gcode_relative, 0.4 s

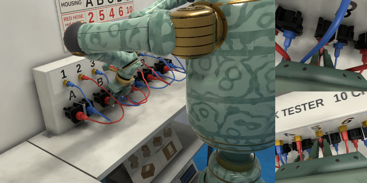R 558 -98 208, 48 0 -88, 0 -100 0, 15. L 502 51 83, 50 0 -87, 0 -100 0, 15. Base. Camera -207 780 554, 57 -72 -40, -80 -60 -6

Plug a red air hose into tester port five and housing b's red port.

T1 G91 G1 X7.1 Y0.6 Z0.3 A0.0 B0.0 C0.0 S0.3
T2 G91 G1 X6.3 Y-0.1 Z0.2 A0.0 B0.0 C0.0 S0.3
